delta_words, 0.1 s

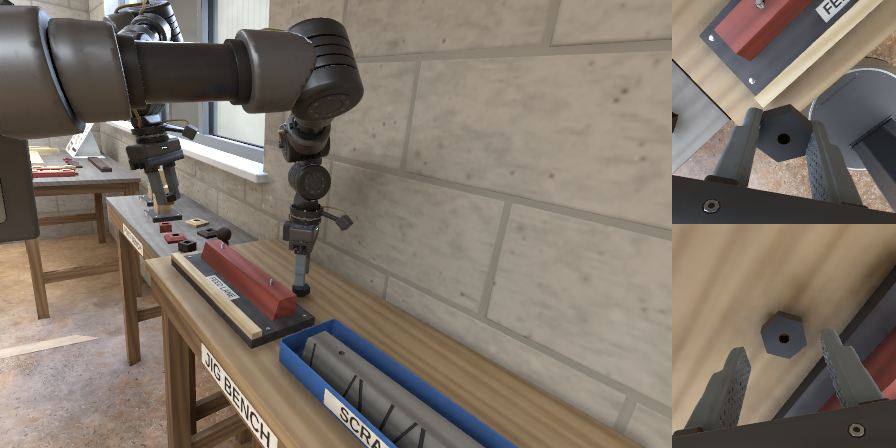R -42 340 731, 0 100 0, -8 0 -100, 54. L -352 210 790, 20 98 6, -24 11 -96, 34. Camera 392, 3 29 96, 100 -9 0

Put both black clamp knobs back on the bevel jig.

R right 1 down 28 tipaway 0 L near 1 close 10
